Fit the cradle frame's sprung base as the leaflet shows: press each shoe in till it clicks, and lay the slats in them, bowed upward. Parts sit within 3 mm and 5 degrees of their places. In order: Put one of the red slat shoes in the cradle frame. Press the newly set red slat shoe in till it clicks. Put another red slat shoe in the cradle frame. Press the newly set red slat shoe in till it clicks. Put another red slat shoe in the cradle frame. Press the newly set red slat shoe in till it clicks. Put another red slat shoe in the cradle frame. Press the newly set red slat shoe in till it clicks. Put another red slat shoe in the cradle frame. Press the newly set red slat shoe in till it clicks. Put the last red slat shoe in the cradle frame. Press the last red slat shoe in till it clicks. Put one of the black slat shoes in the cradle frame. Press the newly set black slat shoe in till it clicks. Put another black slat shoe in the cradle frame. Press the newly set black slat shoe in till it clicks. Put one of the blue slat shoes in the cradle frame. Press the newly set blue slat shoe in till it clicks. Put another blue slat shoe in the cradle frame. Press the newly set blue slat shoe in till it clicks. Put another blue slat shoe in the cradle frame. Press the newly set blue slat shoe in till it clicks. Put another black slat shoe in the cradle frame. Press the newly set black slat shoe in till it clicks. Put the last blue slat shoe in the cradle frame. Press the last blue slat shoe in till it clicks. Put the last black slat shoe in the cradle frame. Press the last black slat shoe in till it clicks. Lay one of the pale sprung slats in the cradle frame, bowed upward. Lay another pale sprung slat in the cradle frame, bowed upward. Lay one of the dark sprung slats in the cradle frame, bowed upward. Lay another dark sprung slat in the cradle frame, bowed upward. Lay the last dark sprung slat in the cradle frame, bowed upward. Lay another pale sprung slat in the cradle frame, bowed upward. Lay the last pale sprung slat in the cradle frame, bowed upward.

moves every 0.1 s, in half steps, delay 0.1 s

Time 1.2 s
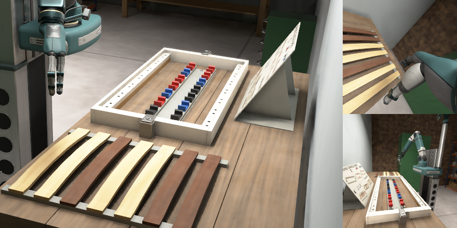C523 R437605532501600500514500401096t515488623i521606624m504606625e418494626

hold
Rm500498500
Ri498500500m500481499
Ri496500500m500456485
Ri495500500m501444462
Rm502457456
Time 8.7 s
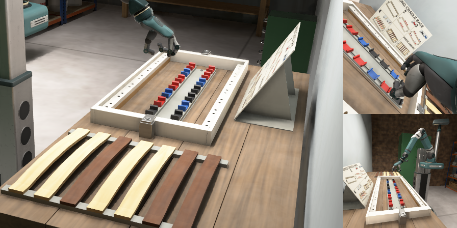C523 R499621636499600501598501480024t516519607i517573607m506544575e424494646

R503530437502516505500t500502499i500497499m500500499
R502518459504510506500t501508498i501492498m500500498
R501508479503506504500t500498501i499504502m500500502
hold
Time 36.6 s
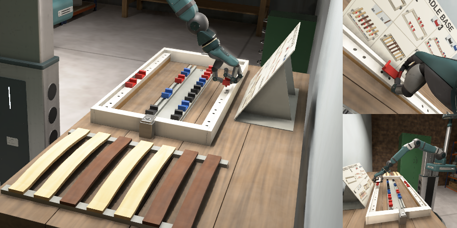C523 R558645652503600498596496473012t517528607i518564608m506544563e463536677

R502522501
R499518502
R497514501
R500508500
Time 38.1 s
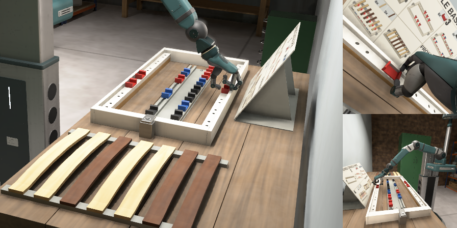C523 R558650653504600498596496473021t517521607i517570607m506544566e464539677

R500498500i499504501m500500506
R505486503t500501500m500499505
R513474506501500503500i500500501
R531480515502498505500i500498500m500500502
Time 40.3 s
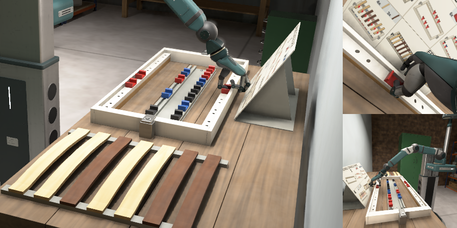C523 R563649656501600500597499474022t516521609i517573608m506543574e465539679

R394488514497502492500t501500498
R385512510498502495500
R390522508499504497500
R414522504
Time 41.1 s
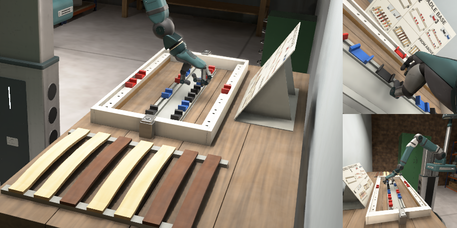C523 R531650659507600497596492472022t517521607i517573608m506543574e458522678

hold
B503500500
B512500500
R500500500500500500500 B524500500
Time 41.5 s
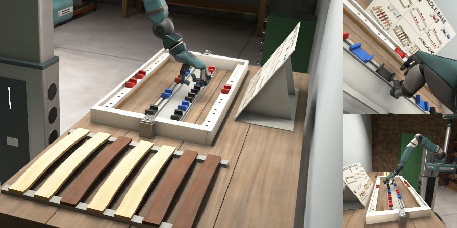C523 R531650659507600497596493472022t517521607i517573608m506543574e458522679

B537500500
R501500503 B549500500
B558500500
B564500500
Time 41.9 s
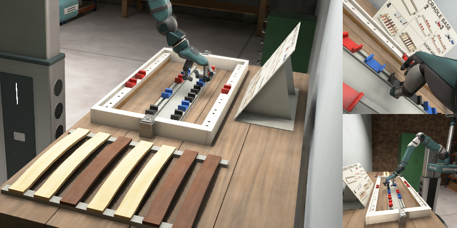C523 R536650675507600497596493472022t517521607i517573608m506543574e464522697

B567500500
B567500499
B564500499
B559500500
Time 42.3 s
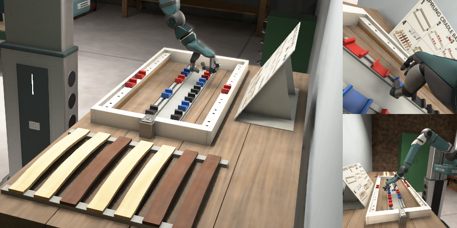C523 R544650701507600497596493472022t517521607i517573608m506543574e471522723

B550500500
B540500500
B527500500
B514500500
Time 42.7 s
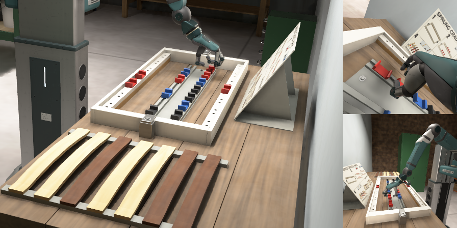C523 R549650720507600497596493472022t517521607i517573608m506543574e476522740

hold
hold
hold
hold
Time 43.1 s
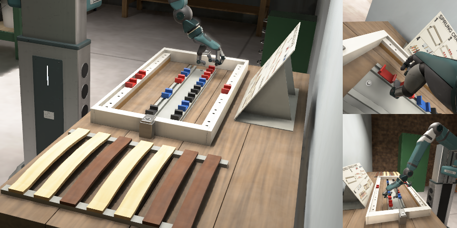C523 R550650721507600497596493472022t517521607i517573608m506543574e476522740

R500512500
R499524497
R501530498
R500528500t501505500i501495500
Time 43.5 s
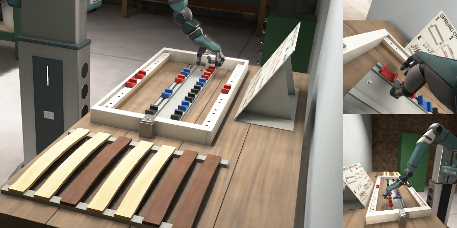C523 R550653721507600497596493472022t517521607i517573608m506543574e478525740

R500520500
Ri500495500
R500502500i500495500
Rt500501500i501495500
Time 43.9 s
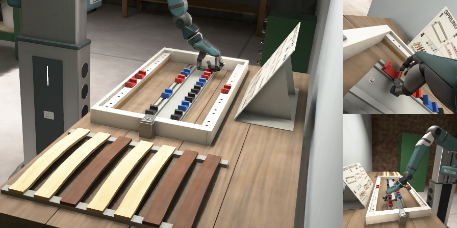C523 R550656721507600497596493472015t518526607i517567608m506543574e479527740

Rt500502500i501495500
Rt499499499i500499499
Rt500502498i500498498m500500499
Rt500505497i501495497m500500497
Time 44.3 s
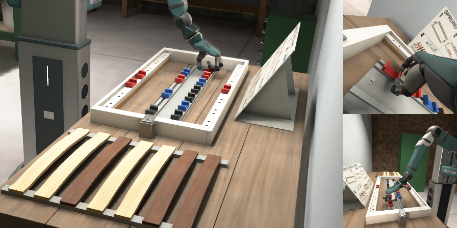C523 R550656721507600497596493472014t517526607i518564608m506543574e479527740

R500498500t500507498i501494498
R500484500t500505498i501494498m500500497
R501466498t501506498i501492498m500500497
R511446496i501492497m500500497
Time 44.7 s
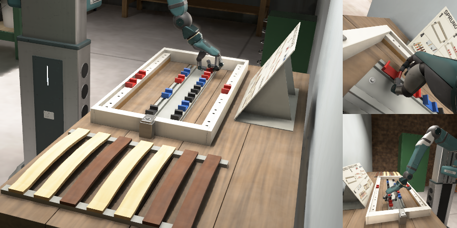C523 R550654721507600497596493472012t517527606i518564608m506544571e478525740

R525438490m500500497
R555452477501500503500
R581474465500498504500t500507497m500500497
R592488460497498505500
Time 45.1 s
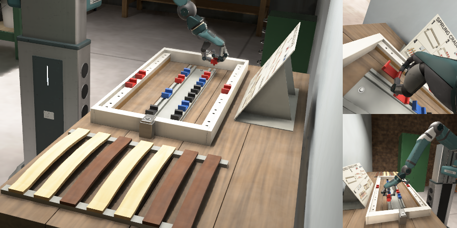C523 R558644718506600497596494471012t518527607i518564608m507544567e477523740

R587492461498498504500
R567492470m500501497
R545494479
R523498489498500499500
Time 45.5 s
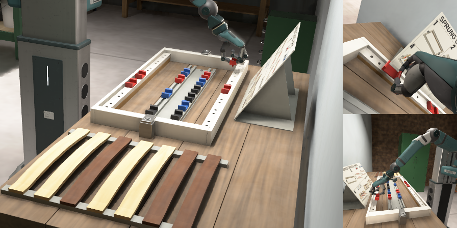C523 R574642711503600496596496473012t518528607i518564608m507544564e481533738

hold
hold
hold
B496500500
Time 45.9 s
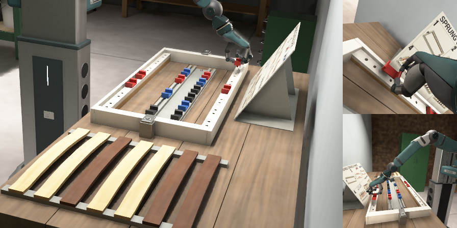C523 R576642710503600496596496473012t518528607i518564608m507545563e481534738

B485500499
R498498499500500500500 B468500499
R498498495 B454500499
B445500499
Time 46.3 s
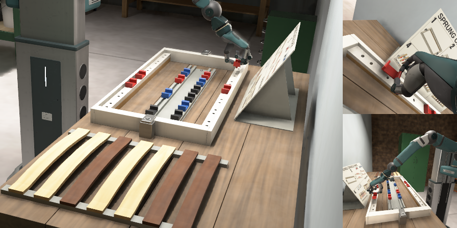C523 R573642702503600496596496473012t518528607i518564608m507545563e477534727

B444500499
B449500499
R501500503 B460500499
B476500499
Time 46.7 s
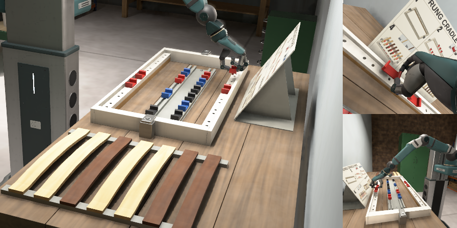C523 R567642680503600496596496472012t518528607i518564608m507545563e472534707

hold
hold
hold
hold
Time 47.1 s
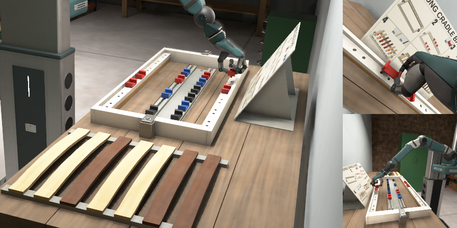C523 R566642677503600496596496472012t518528607i518564608m507545563e471534705

hold
hold
R500510500
R499522497
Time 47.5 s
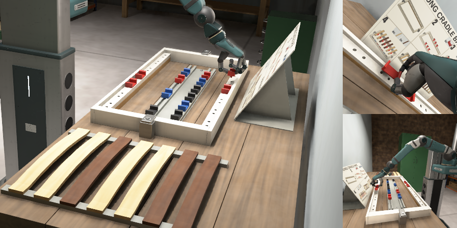C523 R566642677503600496596496472012t518528607i518564608m507545563e471535705

R499526497
R500522500498498499500
R500516500
R500514500
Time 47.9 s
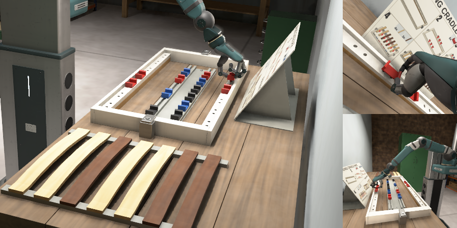C523 R565647676503600495596496473012t518528607i518564608m507545563e472538704

R500512500
R500512500
hold
hold
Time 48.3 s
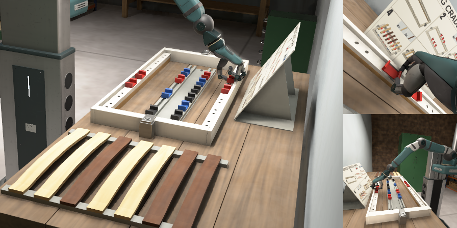C523 R566649676503600495596496473012t518527607i518564608m507545563e472540704

Rt499505498i501494498
Rt500502499i501498499
Rt500499500i500501500
Rt500496500i500503500
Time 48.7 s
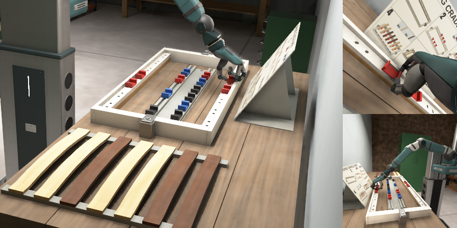C523 R566649676503600495596495473012t518527607i518564608m507545563e472540704

Rt500494501i499505500
Rt499493499i499509500m500499505
Rt499497499i499509500m500498507
Ri499507501m500498508
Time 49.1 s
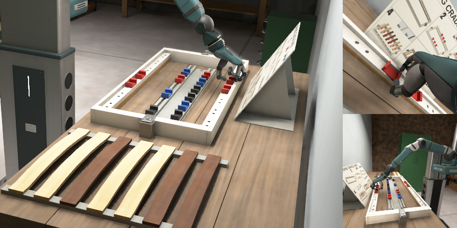C523 R566650676503600495596496473021t518521607i517570607m507544565e472540704

R500498500t499501500i499504501m500500506
R505486503502500501500m500501504
R513476506504502502500m500501503
R531482515507502503500i500498500
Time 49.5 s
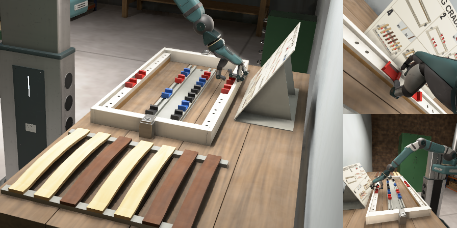C523 R566648677503600496596496473023t517521607i516575608m507543573e472539705

R543498521509504504500i500497500
R534522516
R514534507502500501500i500498500
R502534501
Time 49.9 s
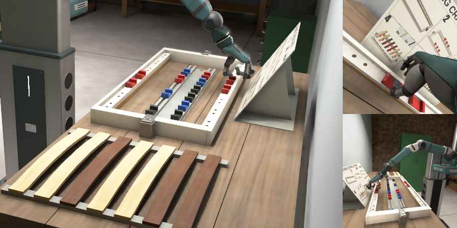C523 R573649680500600500596500471022t516521607i516573608m507543574e475547706

R500530500
R500528500
R500536500t501501501
R500536500
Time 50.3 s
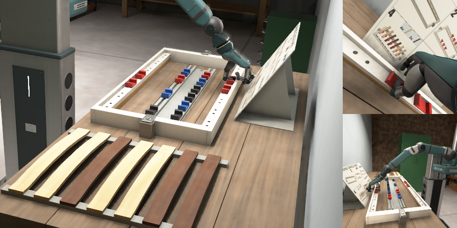C523 R573653680500600500596500471022t516521605i517572608m507543574e475550706

hold
hold
R502516501
R499496502
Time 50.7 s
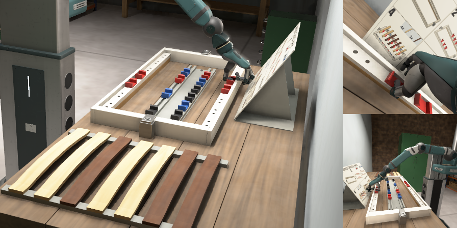C523 R572653680500600500596500471021t517522605i517572608m507543574e475550706

R483470503498498499500t500500503
R457446506497498501500
R423456508496496505500t500500501
R401486508496494509500t500500499
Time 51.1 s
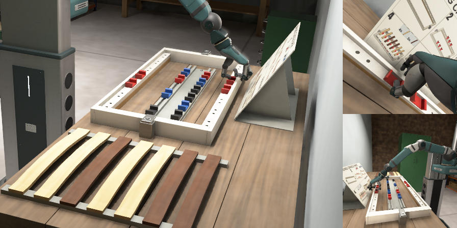C523 R567646681499600499596501472021t517522608i517572608m507543574e472536706

R391506510496494509500
R388508513
R384510516500502504500
R386514517t500499500
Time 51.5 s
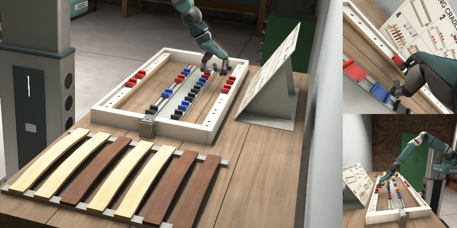C523 R544646683495600496597504475021t517522607i517572608m507543574e466522706

R390514517501504503500
R397514516
R417510512499504502500
R444508507
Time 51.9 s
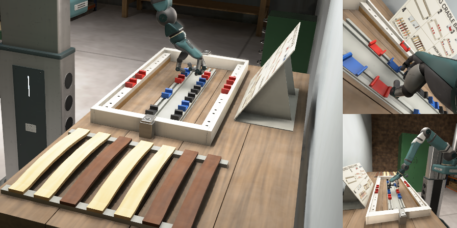C523 R523649686494600496596505472022t517521607i517572608m507543574e461515705

R471504504
hold
hold
hold
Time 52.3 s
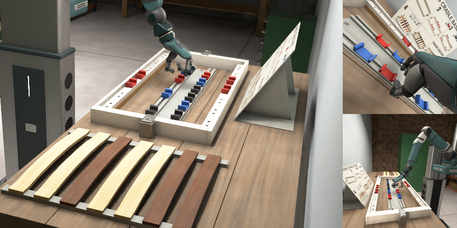C523 R517650687494600496596505472022t517521607i517572608m507543574e461514705

R501514498
R501526498
R500532500
R500528500t501505500i501495500
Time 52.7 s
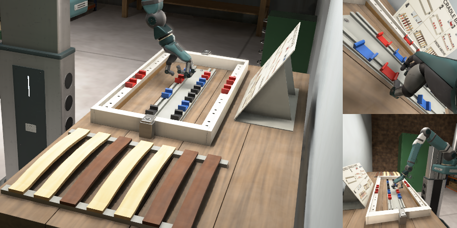C523 R517654687493600496596505472022t517521607i517572608m507543574e463517704

R500520500
Rt500505500i500495500
R500502500i501495500
Ri501495500
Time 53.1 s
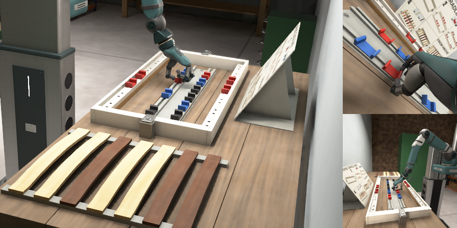C523 R517656687493600496596505472014t517526607i517566608m507543574e464519704

Rt500502500i501495500
Rt500500499i500498499
Rt500503498i500497498m500500497
Rt501505497i501495496
